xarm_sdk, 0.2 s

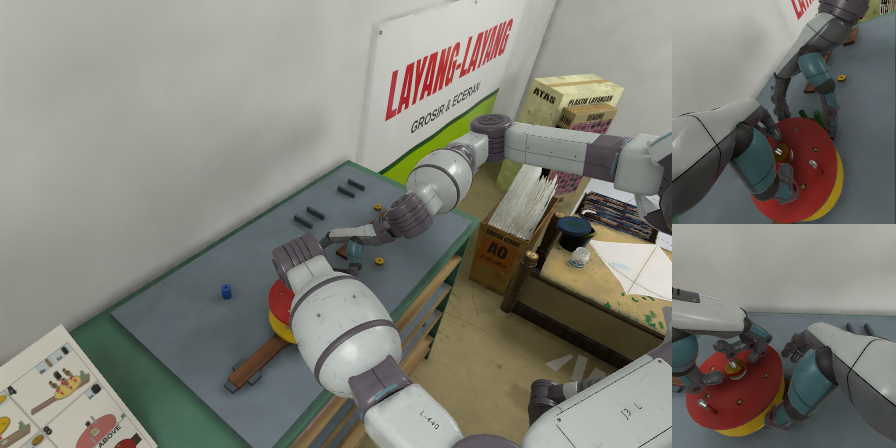R 757 115 916, 14 54 -83, 94 -34 -6, 100, tips 22 -2 153, 34 118 154, 10 119 154. L 783 203 925, 0 -1 -100, -52 85 0, 28, tips 25 -25 133, 25 -91 135, 8 -55 90. Base. Camera 499 808 1677, 27 -73 -63, -92 -39 7
right.set_servo_cartesian([757.1, 115.1, 916.0, -176.0, -33.6, 68.2])
right.set_gripper_position(712)
right.move_thumb(21.7, -1.7, 153.2)
right.move_index(34.2, 118.2, 154.2)
right.move_middle(9.5, 118.6, 154.4)
left.set_servo_cartesian([782.9, 203.0, 925.0, -179.9, -0.4, -148.6])
left.set_gripper_position(197)
left.move_thumb(24.9, -25.1, 133.2)
left.move_index(24.9, -91.0, 134.7)
left.move_middle(8.4, -55.0, 90.1)
base.move(0.0, 0.0, 0.0)

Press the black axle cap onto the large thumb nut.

right.set_servo_cartesian([757.2, 115.2, 916.0, -176.0, -33.6, 68.2])
right.set_gripper_position(715)
right.move_thumb(22.2, -1.5, 153.1)
right.move_index(34.0, 117.6, 154.8)
right.move_middle(9.5, 118.9, 154.4)
left.set_servo_cartesian([782.9, 203.1, 925.0, -179.9, -0.4, -148.5])
left.set_gripper_position(196)
left.move_thumb(25.0, -24.8, 133.3)
left.move_index(25.0, -90.9, 134.7)
left.move_middle(8.4, -54.1, 92.8)
base.move(0.2, 0.0, 0.0)
